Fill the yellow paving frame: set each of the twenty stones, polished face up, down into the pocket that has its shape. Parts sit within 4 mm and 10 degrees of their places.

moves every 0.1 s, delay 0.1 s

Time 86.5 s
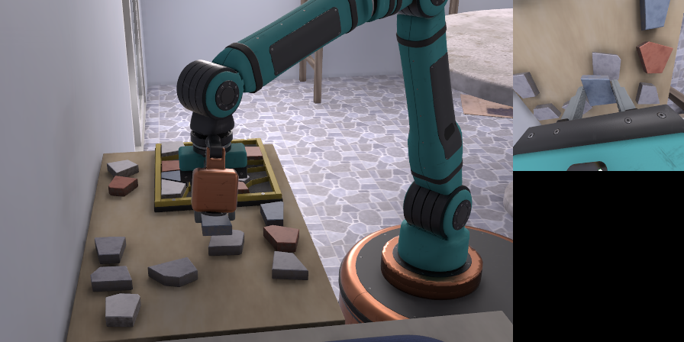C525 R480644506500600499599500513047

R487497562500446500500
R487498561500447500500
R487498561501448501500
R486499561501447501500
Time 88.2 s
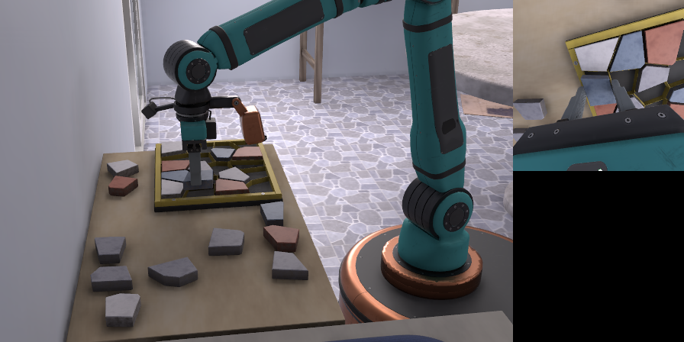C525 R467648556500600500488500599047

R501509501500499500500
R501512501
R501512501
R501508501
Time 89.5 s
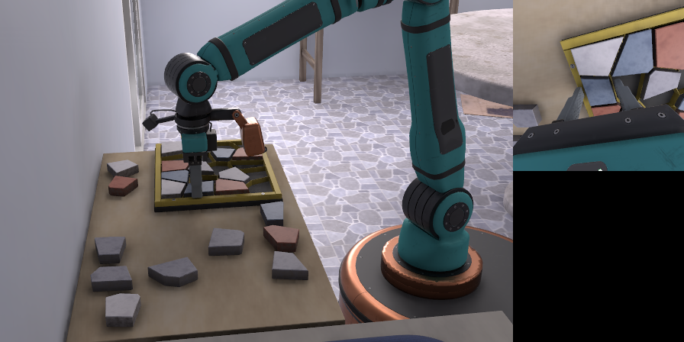C525 R467654556500600500487500599056

R501497501
R501492501
R500487499
R498484497
R492485488499501502500
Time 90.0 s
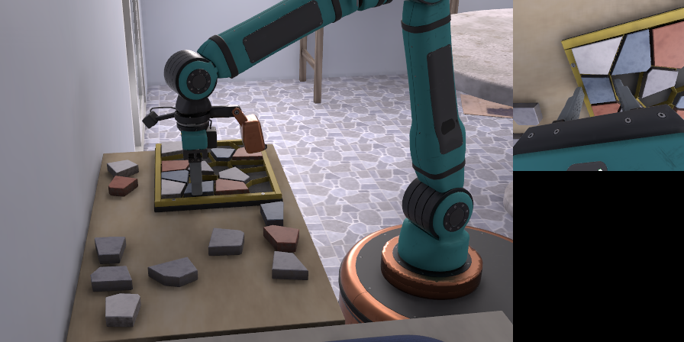C525 R467653556500600500487500599056

R485488476499502504500
R476492462499502506519
R468496451500503508500
R463498443499503509500
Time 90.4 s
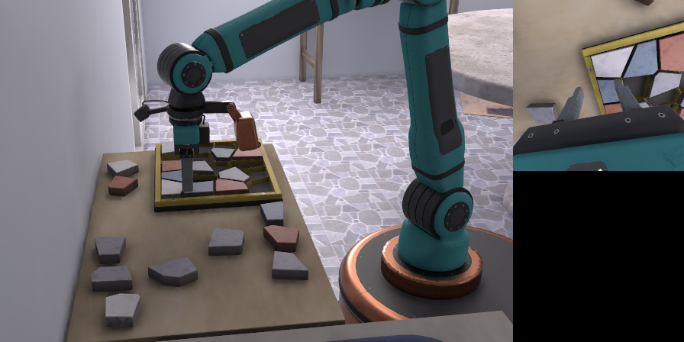C525 R462648548496600499489500599066

R461499440499503510500
R461498439499503510500
R462499439499503510500
R464500444499503510500
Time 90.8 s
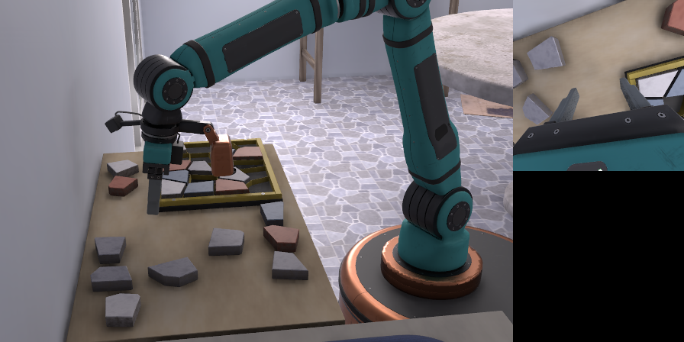C525 R448648526485599499493499600075

R469501452499503509500
R477503464499502507500
R486505478
R493506490
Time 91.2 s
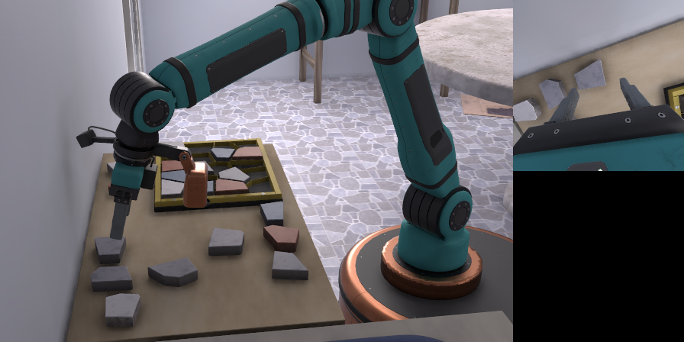C525 R438649508475597500496499600075

R498506498499500501500
R500504500
R501502501
hold
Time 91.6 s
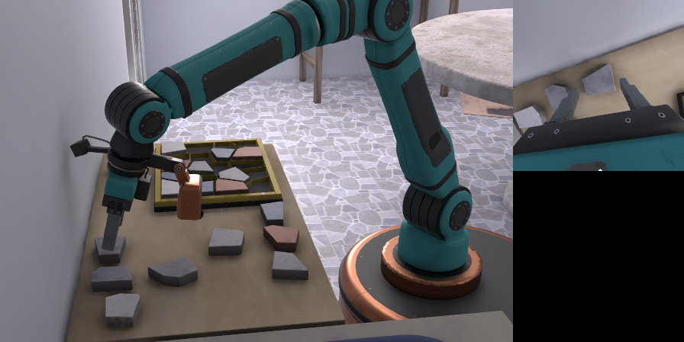C525 R435652504473596499497500600075

hold
hold
R501504501
R501509501
R501512501
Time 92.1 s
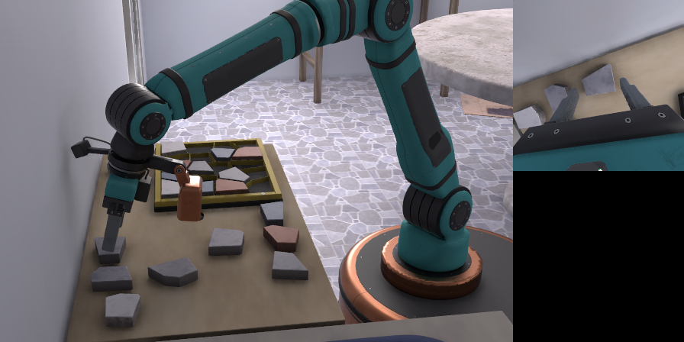C525 R435652504473596499497500600075

R501510500
R501505500
hold
R501499501
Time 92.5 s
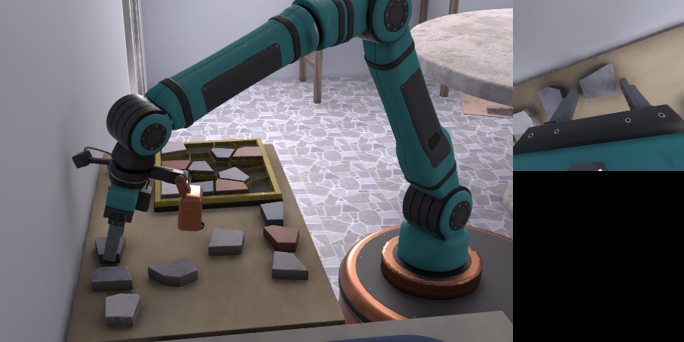C525 R435657504473596499497500600075

R501498501500500500481
hold
hold
hold
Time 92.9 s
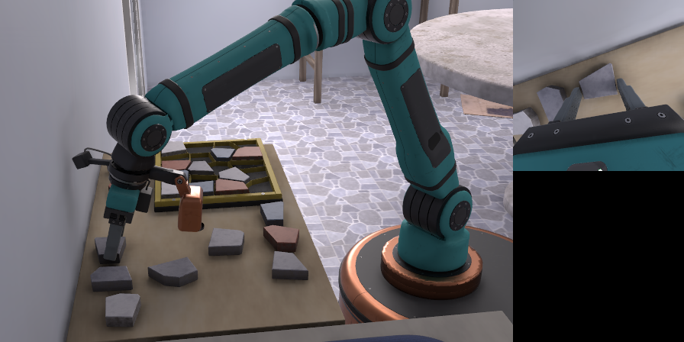C525 R435657504473596499497500600060

hold
hold
R501490501
R501481502
R502471504500502501500
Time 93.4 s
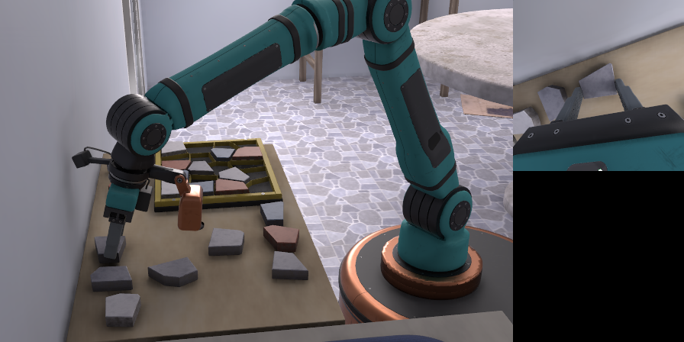C525 R435656504473596499497500600060

R503468509500504501500
R505473520500509500500
R507480534500516500500
R510488549500523500500
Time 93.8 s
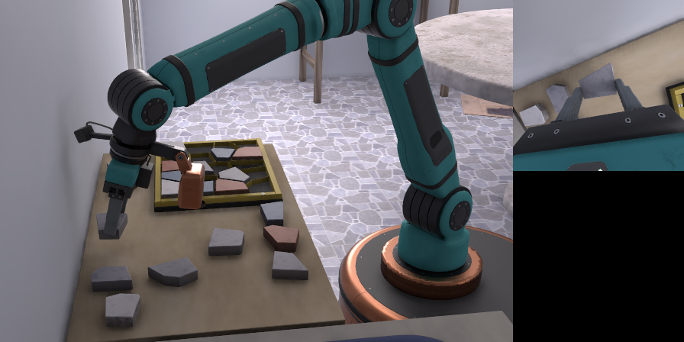C525 R436647507472596501502500600060

R513493559500527500500
R514496565500530500500
R514498566500531500500
R514498567501531500500
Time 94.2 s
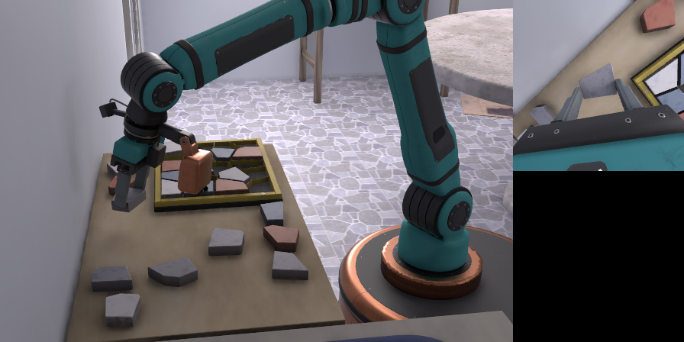C525 R440644530474596510539501592060

R515498566501531500500
R515498566501531500500
R514498567500531500500
R514499567500531500500
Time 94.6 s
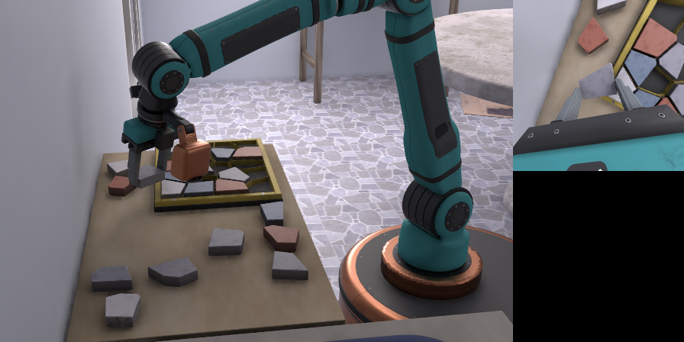C525 R444644554481596520572500569060

R514498567500531500500
R514498566501531500500
R514498564500530500500
R513501557500526499500
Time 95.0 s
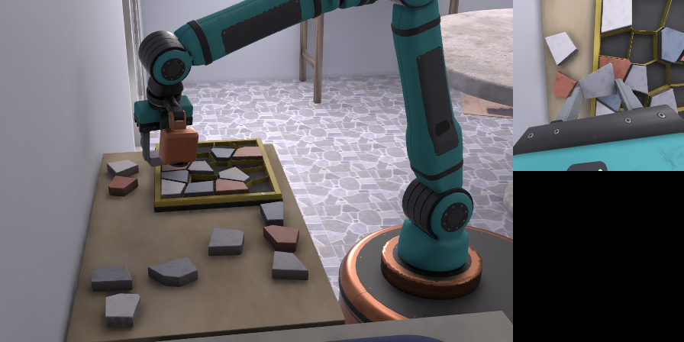C525 R449644579490596525593501536060

R511502548500522499500
R507504532501515500500
R504505518501508500500
R502506507501503500500
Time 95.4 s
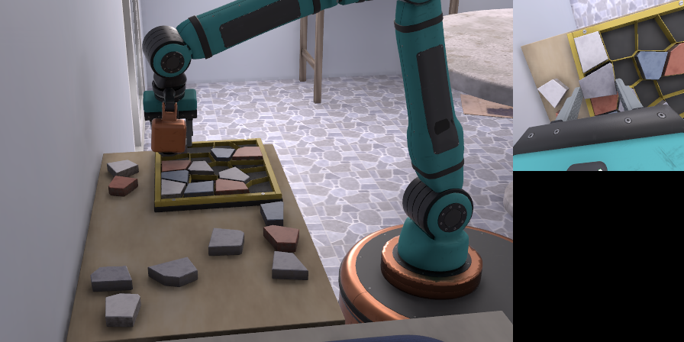C525 R452646595497596527599500510060

R501505502500501500500
R501503501
hold
hold
